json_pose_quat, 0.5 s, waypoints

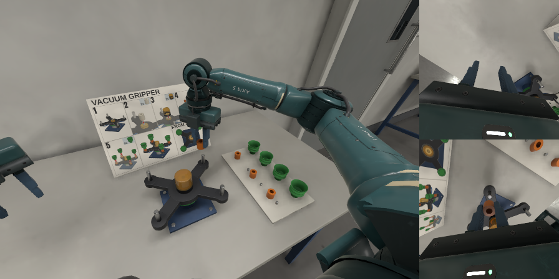R 492 -182 180, -1 0 -100, -78 -63 0, 23. L 440 233 203, 0 0 -100, 50 -87 0, 44. Base. Camera 108 -36 500, 73 -33 -60, -42 -91 0
{"right": {"position": [0.492, -0.182, 0.180], "rotation": [0.001, 0.903, -0.431, -0.004], "gripper": 0.023}, "left": {"position": [0.440, 0.233, 0.203], "rotation": [0.001, -0.966, -0.258, 0.000], "gripper": 0.044}, "base": [0.000, 0.000, 0.000]}

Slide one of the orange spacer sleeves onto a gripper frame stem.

{"right": {"position": [0.493, -0.188, 0.158], "gripper": 0.016}}
